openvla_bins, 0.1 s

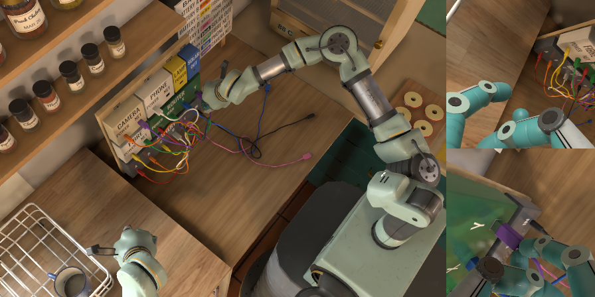R -57 -159 1387, -39 3 92, 68 68 27, 13, tips 0 28 101, 6 4 144, -7 2 144. L -222 204 1050, -29 -17 94, -33 -91 -27, 29, tips 0 -29 102, 17 -9 146, -17 -9 146. Base. Camera 1333, 2 -45 -89

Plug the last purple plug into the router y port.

128 127 127 128 128 128 19 128 128 128 128 128 128 128 128 128 128 128 128 128 128 128 52 128 128 128 128 128 128 128 128 128 128 128 128
